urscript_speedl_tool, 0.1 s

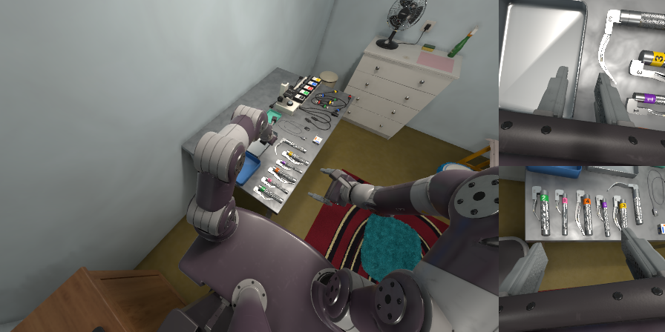R 265 578 277, -35 73 58, 48 -39 78, 94. L 114 741 633, 21 84 49, 78 15 -61, 36. Camera 863, 0 85 52, 100 0 0

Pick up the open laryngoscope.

speedl(in_tool([-0.001, -0.002, -0.004, 0.00, 0.00, 0.00]), a=5) # right
rq_move(0) # right
speedl(in_tool([0.082, 0.056, 0.096, -0.23, 0.25, -0.03]), a=5) # left
rq_move(158) # left
